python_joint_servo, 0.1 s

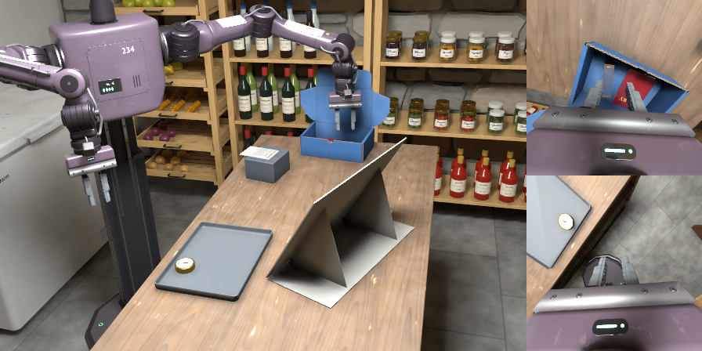R joints 122 43 -123 119 -67 6 -16, 457 -178 1054, 17 0 -99, -2 -100 0, 25. L joints 70 102 -91 65 -71 12 -159, 235 729 955, 2 2 -100, -57 -82 -3, 40. Torso joints 804. Base. Camera 1725 -379 1694, -80 41 -45, 48 87 -6
right.servo_j([2.138, 0.749, -2.148, 2.071, -1.175, 0.107, -0.286])
right.gripper.move(0.025)
left.servo_j([1.218, 1.773, -1.588, 1.136, -1.233, 0.212, -2.771])
left.gripper.move(0.040)
torso.move(0.804)
base.move(0.000, 0.000, 0.000)

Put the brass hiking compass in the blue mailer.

right.servo_j([2.138, 0.747, -2.147, 2.068, -1.175, 0.110, -0.286])
left.servo_j([1.312, 1.878, -1.599, 1.442, -1.221, 0.088, -2.520])
torso.move(0.803)
